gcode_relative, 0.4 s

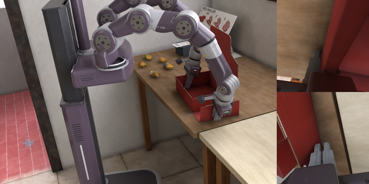R 468 -243 31, -6 49 -87, 10 -87 -49, 7. L 415 125 21, -32 3 -95, 8 -99 -6, 16. Base. Camera 123 -1425 754, 2 90 -43, 99 -8 -11

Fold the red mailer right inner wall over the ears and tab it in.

T1 G91 G1 X-0.5 Y0.6 Z-2.6 A0.2 B0.1 C-0.4 S8.6
T2 G91 G1 X0.0 Y-0.1 Z-0.5 A0.0 B0.0 C0.0 S12.6
